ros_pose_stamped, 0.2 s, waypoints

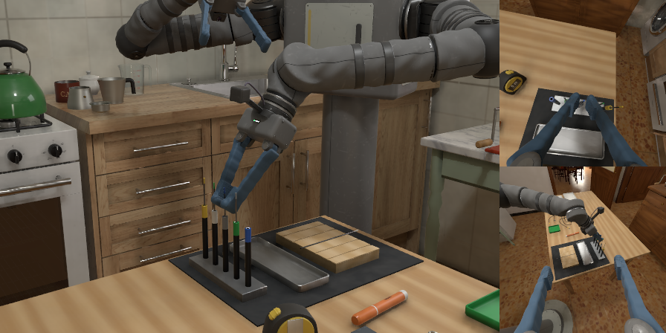R 422 -89 379, 51 61 -61, 82 -56 13, 124. L 709 82 141, 54 -22 -81, -38 -93 1, 13. Camera 1451 603 459, -81 -52 -27, -54 84 0
right_pose: {position: {x: 0.4221, y: -0.0887, z: 0.3795}, orientation: {x: -0.779, y: -0.444, z: -0.416, w: 0.151}}
right_gripper: {position: 0.1240}
left_pose: {position: {x: 0.7086, y: 0.0821, z: 0.1409}, orientation: {x: 0.934, y: -0.182, z: 0.301, w: 0.062}}
left_gripper: {position: 0.0130}

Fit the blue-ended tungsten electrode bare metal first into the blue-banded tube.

right_pose: {position: {x: 0.4221, y: -0.0888, z: 0.3794}, orientation: {x: -0.779, y: -0.444, z: -0.416, w: 0.151}}
left_pose: {position: {x: 0.7085, y: 0.0822, z: 0.1389}, orientation: {x: 0.934, y: -0.182, z: 0.302, w: 0.062}}
left_gripper: {position: 0.0000}
